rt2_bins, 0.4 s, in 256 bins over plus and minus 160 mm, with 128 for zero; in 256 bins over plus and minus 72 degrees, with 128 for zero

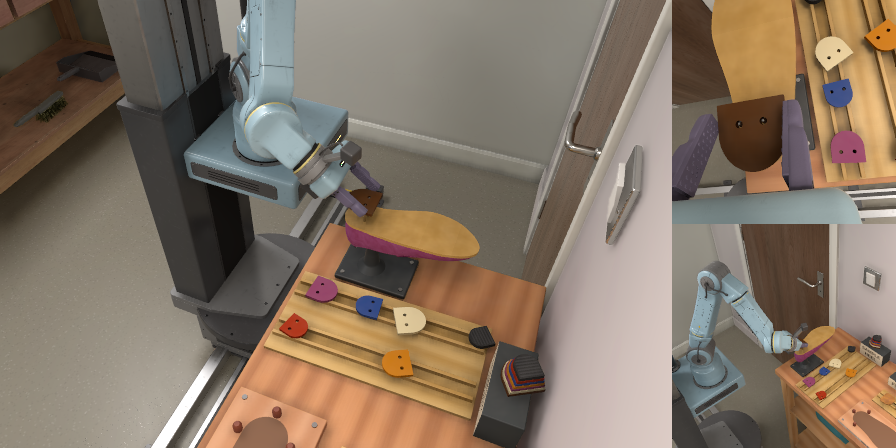R 407 -304 998, 78 2 -62, 2 -100 0, 54. Base. Camera 630 -936 1635, -27 65 -71, 92 39 1

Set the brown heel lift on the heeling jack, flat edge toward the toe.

0 129 128 121 128 128 128 98 128 128 128
